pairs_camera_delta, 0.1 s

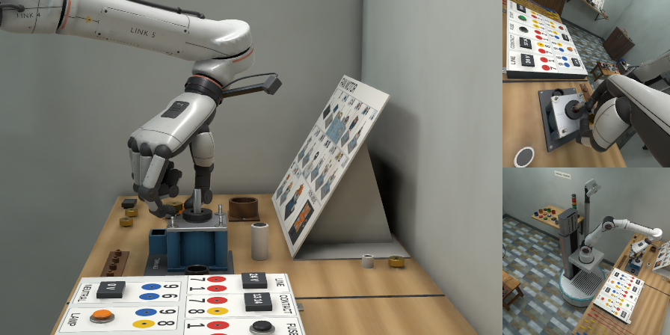R -114 77 1249, 0 98 19, -67 14 -73, 12, tips 24 42 155, 25 88 157, 9 62 105, -14 57 94, -30 55 84. Base. Camera 390, 0 -98 -19

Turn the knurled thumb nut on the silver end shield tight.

position x=-2 y=-4 z=+24 rotation rx=-0.1 ry=+0.2 rz=-0.1 grip=-5 thumb thumb_x=+2 thumb_y=+5 thumb_z=-1 index index_x=+0 index_y=-1 index_z=+0 middle middle_x=+0 middle_y=+0 middle_z=+0 ring ring_x=+0 ring_y=+0 ring_z=+0 little little_x=+1 little_y=+1 little_z=+0 | base forward=+0 left=+0 turn_left=+0.0
